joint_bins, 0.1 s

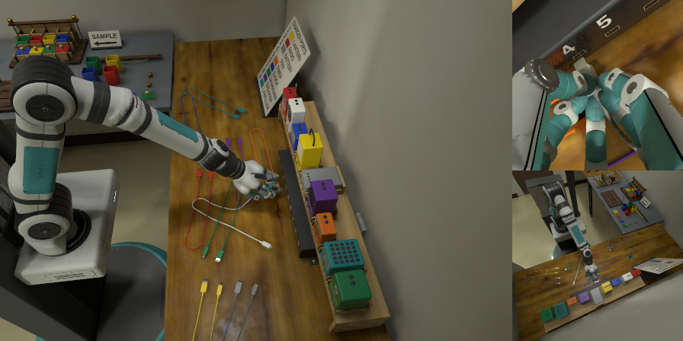R joints -14 18 123 -90 9 -80, 643 105 33, 65 1 -76, -76 -1 -65, 4, tips 0 -17 143, 14 -5 150, 6 4 145, -5 3 146, -13 -5 150. Torso joints 470. Base. Camera 514 -504 906, 8 62 -78, 99 -12 1

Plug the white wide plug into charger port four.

129 129 127 128 128 127 3 128 128 128 128 128 128 128 128 128 128 128 128 128 128 128 128 128 128 128
